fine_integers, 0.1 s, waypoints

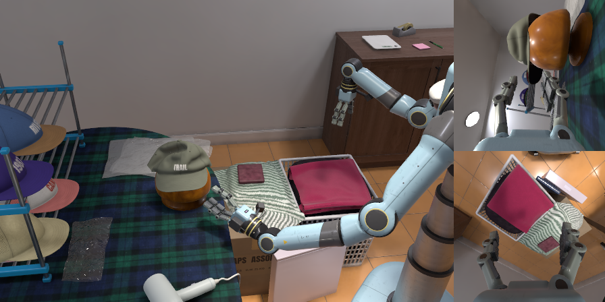R 513 -241 74, -2 0 -100, 0 100 0, 104. L 596 533 117, 96 3 28, 27 17 -95, 47. Camera -91 1352 1010, 51 -66 -56, -79 -61 1
51309,-24098,7390,-6,-31217,-47,10400,59635,53314,11657,-9133,10426,-11666,4702

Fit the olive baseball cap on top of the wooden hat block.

51315,-24087,7497,-4,-31225,-31,10400,57358,53313,11057,-9067,10419,-11665,4697
